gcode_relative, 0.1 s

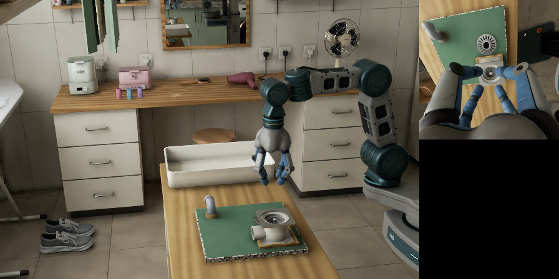R 498 -168 1016, 0 0 -100, -48 88 0, 43, tips 0 -31 158, 31 0 157, 0 31 157, -31 0 158. Base. Camera 1031 1135 1675, -24 -90 -36, -96 26 -3

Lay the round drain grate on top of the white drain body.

G91 G1 X-1.0 Y-10.3 Z-19.0 A0.1 B0.0 C0.2 S42.5
